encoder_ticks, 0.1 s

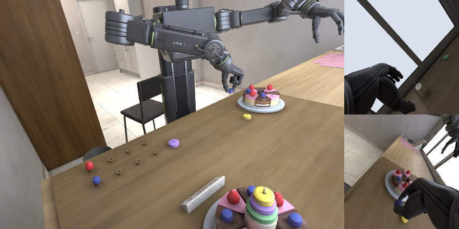R joints 97 32 -109 107 110 -40 -24, 431 10 115, -7 0 -100, 2 100 -1, 6, tips 13 27 104, 13 53 105, 6 38 53, -9 36 47, -18 35 43. L joints 100 80 -90 122 51 -58 56, 543 331 271, 37 2 -93, -93 -5 -37, 60, tips 13 -3 105, 17 -76 105, 4 -75 105, -10 -76 102, -23 -77 91. Torso joints 685. Base. Camera 1001 -426 369, -85 28 -44, 36 93 -11
3154,2409,813,3263,3302,1588,1773,6,13,27,104,13,53,105,6,38,53,-9,36,47,-18,35,43,3182,2956,1028,3432,2625,1389,2689,60,13,-3,105,17,-76,105,4,-75,105,-10,-76,102,-23,-77,91,685,0,0,2048

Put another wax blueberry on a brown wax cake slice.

3143,2276,842,3190,3326,1580,1764,0,14,37,101,15,44,102,6,38,53,-9,36,47,-18,35,43,3171,2957,1040,3432,2625,1388,2686,60,13,-3,105,17,-76,105,4,-75,105,-10,-76,102,-23,-77,91,685,0,0,2048
